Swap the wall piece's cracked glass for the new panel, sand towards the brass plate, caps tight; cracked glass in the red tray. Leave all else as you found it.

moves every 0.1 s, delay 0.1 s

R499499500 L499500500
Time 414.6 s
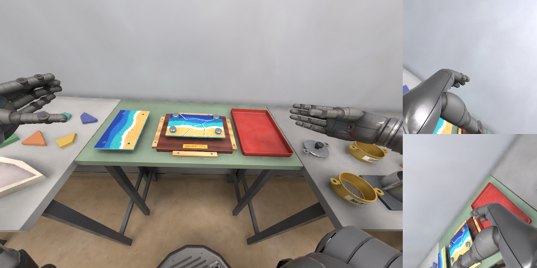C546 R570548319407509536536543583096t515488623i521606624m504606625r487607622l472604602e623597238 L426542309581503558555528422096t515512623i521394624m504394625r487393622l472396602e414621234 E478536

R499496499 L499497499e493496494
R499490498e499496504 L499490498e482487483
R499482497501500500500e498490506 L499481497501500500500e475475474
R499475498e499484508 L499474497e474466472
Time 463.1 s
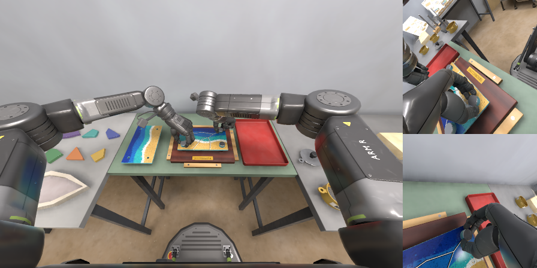C550 R524617357500600500576500565020t516528625i523563625m506563626r490540566l478539559e574554308 L481617337499600500404499529020t515472625i524437626m506438626r490459566l479461560e401556299 E500546

R501499499500459500500t500515496 L500499499501458500500t502482495i498509497m499508497l501500497e481474486
R501498500500458501500r500500497 L500498499501457500500i498509497r500500497
R501498500500462501500t500515496i499494498m500494498r500500497l501501497 L501498499500463499500i498511497m499509497r500500497l501499497
R501499500501467501500t500517495i499493498m500493497e518499492 L501498500500467499500e500472496
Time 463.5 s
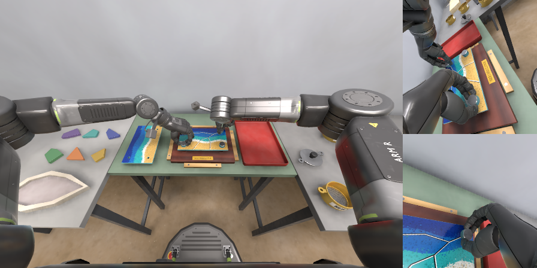C549 R524617357500600499535501594018t516530624i524563625m506563625r490540563l479539556e585552305 L480617337499600500403499478017t515470624i524437626m506438625r490459563l479461557e394548295 E500546

R500499500501468501500t500518495m500492497r500500497 L501498499500468500500r500500497e501480498
R501498500500468501500i499493498r500500497l500500498e515499492 L501499498500468500500r500500497l500500498e498498498
R501498500500467501500l500500498 L501499499500467499500e495520499
R500498500500467501500r500501497 L501499499500466499500t503483495r500499497l500500498e496526501
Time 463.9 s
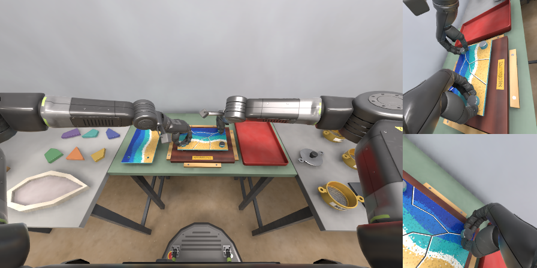C550 R523617357501600499491501600017t515530625i524563625m506562625r490540559l479540553e595551300 L480617337499600500421499439017t514470624i524438626m505439625r491459559l479460554e393541293 E500546

R500498500500466501500e516496490 L500498500500465500500
R500498500500464501500t501517494m500494497l500501499e510492493 L501498500500463500500
R500498499500463501500t501517495m500494498r499501499 L501499500501462500500r499499499l500499499
R500498500501463501500t501518494m500493497 L501499499501462500500
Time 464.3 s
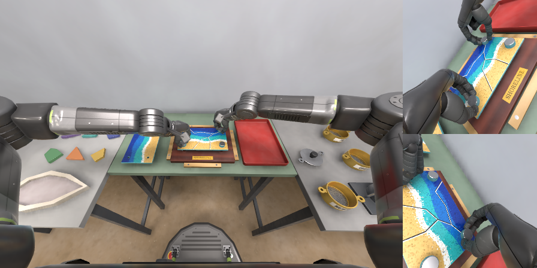C550 R524617357501600499446501584017t515531624i524563625m506562625r490541557l479540552e601549297 L480616337500600500458500409017t514471624i523439626m505439625r491459557l479460552e394548295 E500546

R500498500501464501500r499501499l500501499 L501499499500463501500
R499498500501464501500r500501499 L501499500500464501500
R499498500500462501500e493536504 L501499500500462501500t505482495r500499499l500499499
R499498500500458500500e485541508 L500499499500458500500
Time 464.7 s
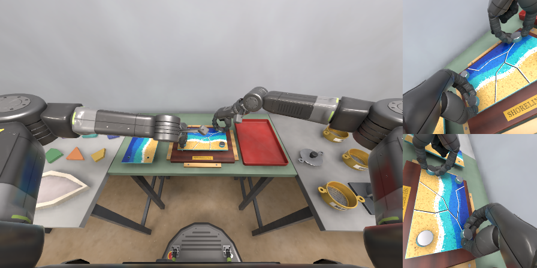C549 R524617357500600500413500549017t516531624i524563625m506562625r490542556l478541551e602552296 L480617337500600500506500400017t513471624i523439626m505440625r490458557l478459552e403551301 E500546

R499499499500454500500 L501499500500454500500e541507518
R499499499500448500500 L501499499499449500500e545500517
R499498499500444501500 L501499499499445501500e552485516
R499498499499443501500 L501499499499443501500e551475512
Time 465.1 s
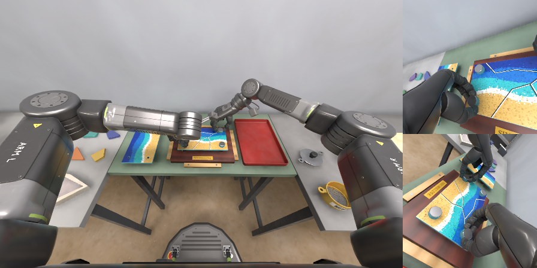C549 R524617358501600500401501488017t516531624i524563625m506562625r490542556l478541551e594564301 L480617337501600500564500423017t514471625i523439626m505439625r490457556l478458551e417554307 E500546

R499498498499447500500t499517495i499492498r500501500 L501498499500447501500e543481508
R499497498500465499500 L501498500500465501500
R499498498500485499500 Le513498502
hold
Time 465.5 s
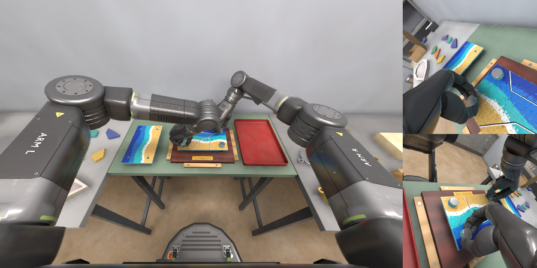C550 R524617357499600500424499435017t516531624i524564625m506562625r490543556l478541551e574564308 L480617337500600501596501471017t514471624i523439626m505439626r490457556l478458551e433547310 E500546

hold
R499498498t498516495m500494498 L500499499500500500500
Rt498514495m500495498
hold
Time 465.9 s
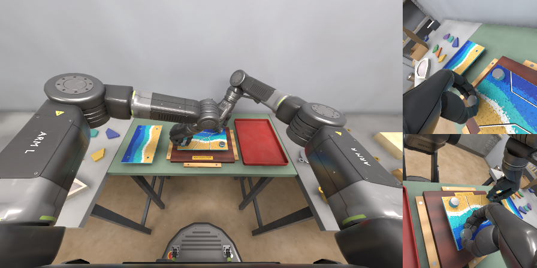C550 R524616357500600500424500435017t515531624i524563625m506562625r490543556l478541551e573563308 L480616336500600501596501472017t514470624i523439626m505439626r490457556l478458551e433546310 E500546

Lt506482494i499509496
Rt500515496i498493498
R499498498500501500500t500508498i499496499m500497499 Lt503490497i499505498m500505498
R499498498500502500500t500501500i500499500m500499500 L500498500499502500500t500499500i499501500m500501500
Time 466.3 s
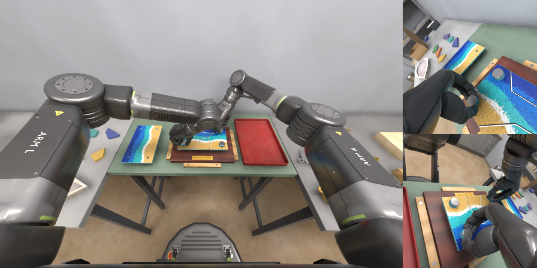C550 R523616357500600500424500435017t515530624i524563625m506562625r490543556l478541551e573563308 L480616336500600501596501472017t514470624i524439625m505439626r490457556l478458551e433546310 E500546

R500498499500506500500t500499500i500501500m500501500 L500498500499507500500t499501500i499499501m500499500
R500499499500513500500t500499500i500502500m500502500 L500498499499513500500t500502500i500499500m500498500
R500499499500525500500t500499500i500503500m500503500 L500499498499525500500t500502500i500498500m500498500
R501499499500540500500t500498500i500503500m500503500e545502485 L500499498499539500500t501502500i500497500m500498500e478488494
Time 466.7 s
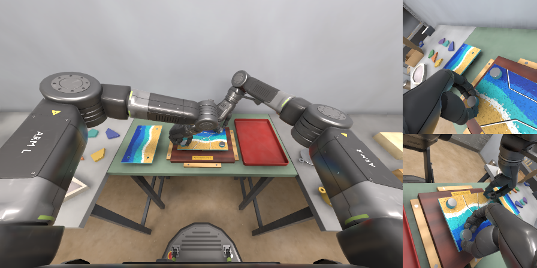C550 R523616357500600500417500445022t515528625i524564625m506564625r490543556l478541551e576564307 L481616337500600501592500460021t513473624i523437626m505436626r490457556l478458551e432545310 E500546

R501499498500550500500t500496499i500505500m500505500r500499502l500498502 L500499498500550500500t501505500i500492500m500493499r500501502l500501501
R501498498500554500500r500500504l500498505 L500498498500554500500t501503500i500494500m501494499r500502506l501502505
R499498498500553500500r500499504l500499504e539486480 L499498498500552500500t501502500r500501505l500502504e460489486
R499498499501548500500t501499500r500497505l501500503 L498499499500547500500m501499500r500501503l501502504
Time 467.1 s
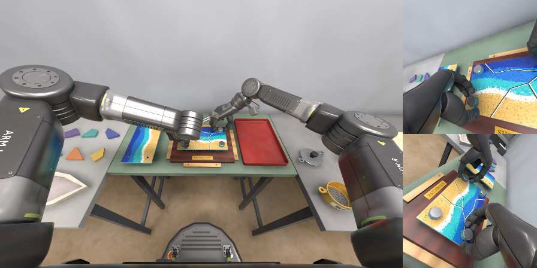C550 R524616357501600499400501508030t514524624i524569625m506569625r490543559l478540554e594564300 L481616336500600500547500412032t514477624i523430626m505430625r490459559l478460554e421540307 E500546

R499499499501543500500r500497504l501500504e518476490 L499499499500543500500r500500502l500501504
R500500499500540501500r500498504l501499504 L499500499500540500500r500500502l501501504
R500499499500538501500e504476498 L499499500500537500500r500500502e469497484
R500499499500537500500r500500502l500500502 L499499500500536499500r500500502
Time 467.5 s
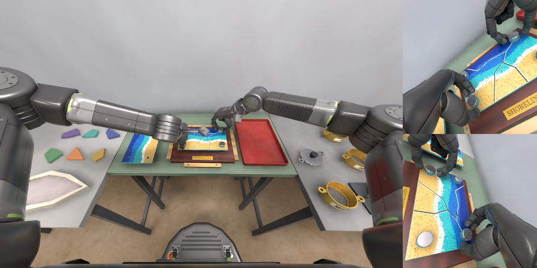C550 R524616357500600499421501561031t515524624i524570625m506569625r490540564l479539558e603556295 L481616337499600500491500400032t515477624i523430626m506430625r490459563l479461558e407538301 E500546

R499499499500537500500 L499499499500537499500r500500502l500500501e479496485
R499499499500540500500r500501501 L499499499499539499500r500500502
R500499499500541500500 L499499499499540500500e494480490
R500498500501538500500 L499499500500537500500r500501501
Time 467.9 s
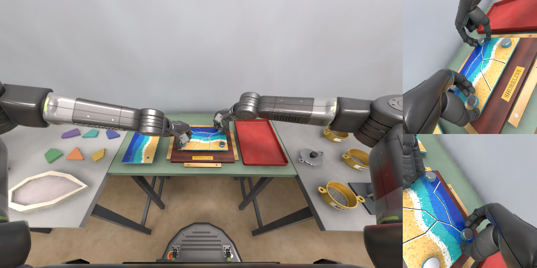C549 R524617357500600499462501592031t515524624i524570625m506569625r490540566l479539560e601550296 L481617336499600500442499418032t515477624i523430626m506430625r490459565l478461559e398536295 E500546

R500498500501532499500 L500498501500531499500r500501501
R500499499500528499500e481499511 L501498501500526499500e497502499
R499499499500526500500 L501498501501525500500e490522500
R500499499500527500500 L500500499500527500500e485542501
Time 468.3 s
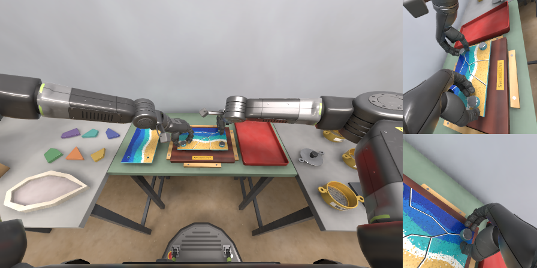C550 R524616357500600500504500600031t515524624i524570625m506569625r490540566l479539560e595551300 L481616337500600500414500449032t515477624i523430626m506430625r490460566l478461560e398530293 E500546

R500499499500532500500 L499499499500533500500e486553501
R500499499499536499500 L499499498500537500500e495555504
R499499499499542499500 L499499499500543500500
R500499499500548499500 L500499499500548500500
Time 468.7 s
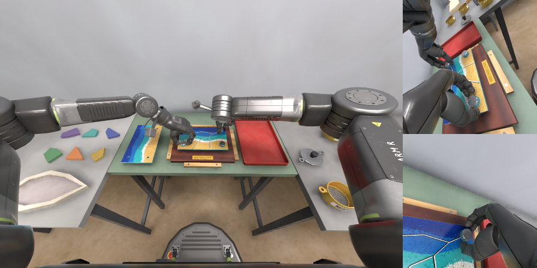C550 R524616357500600500547500588031t515524624i524570625m506569625r490540566l479539560e586551305 L481616336499600500400499491032t515477624i523430626m506430625r490460566l478461560e394548294 E500546

R500500499500544499500 L501499499500544499500
R500499499500526500500 L502499499500527499500
R501499498500509500500 L501499499500510500500
Re497496501
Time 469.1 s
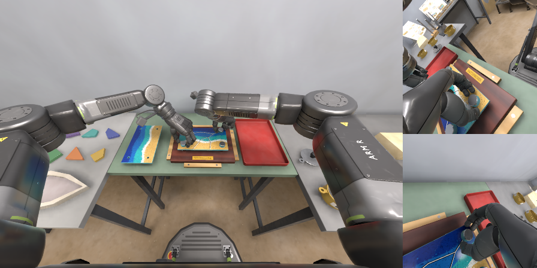C550 R524616357500600500582500557031t515524624i524570625m506569625r490540566l479539560e573555308 L481616336501600500407501538032t515477624i523430626m506430625r490460566l478461560e402557299 E500546

R501499498
hold
Rt500501500i500497500m501498500 Lt500497500i500504500m500502500
Rt500504500i500495500m500495500 Lt500494500i500507500m500505500
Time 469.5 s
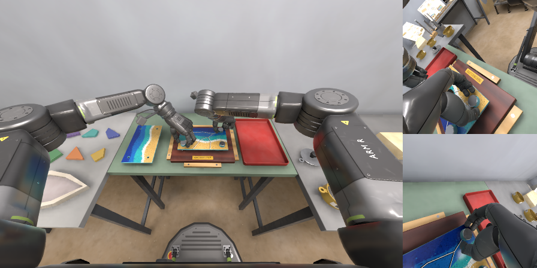C550 R524616357500600500582500557031t515524624i524570625m506569625r490540566l479539560e573554309 L481616336500600500408500538032t515477624i523430626m506430625r490460566l478461560e402557299 E500546

Ri500495500m500495500 Lm500505500
R500498499t500504500i500494500m500495500 Lt500495500i500507500m500505500
Rt500503500i500494500m500495500 Lt500495500i500502500m500505500
R500498499500499500500t500503500i500494500m500495500 L501499499500498500500t500501500m500505500
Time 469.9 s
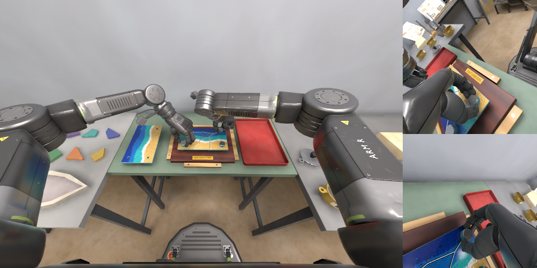C550 R524616357500600500582500557021t515528624i524564626m506564625r490540566l479539560e573554309 L481616336500600500408500538021t515472625i524436626m506436625r490460566l478461560e402557299 E500546

R500499499500497500500t500499500i499498499m500499499 L501499499500497500500t500501500i500501499m500505500
R500499499500490500500t500505498i499496498m500497498l500500499 L500499498500491500500t501493498i500507498m500502499
R500499499500482500500t501512496i498493497m500495497r500500497l500500497 L500499498500483500500t501484496i499509498m500503498r500500498l501499498e489493493
R500498499500470501500t501517495i498491497m500492497l501500497 L499499499501470500500t502483496r500500497
